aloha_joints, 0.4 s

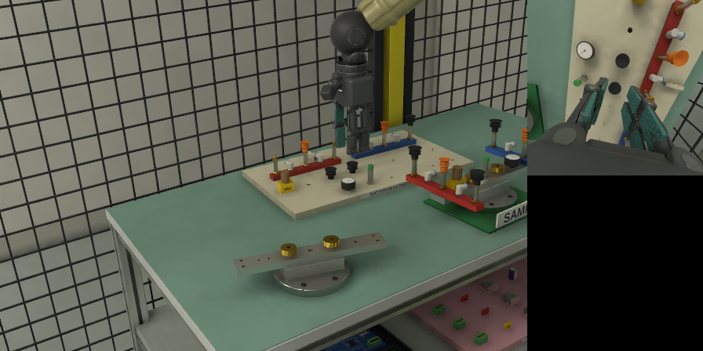R joints 118 24 37 86 -56 -56 -18, 848 -180 88, 1 0 -100, 84 -54 0, 35. Torso joints 642. Base. Camera 298 936 570, 53 -75 -41, -83 -55 -7
[2.060, 0.424, 0.647, 1.509, -0.979, -0.969, -0.321, 0.31, 0.642, 0.000, 0.000, 0.000]

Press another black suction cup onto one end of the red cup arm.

[2.028, 0.412, 0.635, 1.496, -0.980, -0.947, -0.324, 0.31, 0.642, 0.000, 0.000, 0.000]
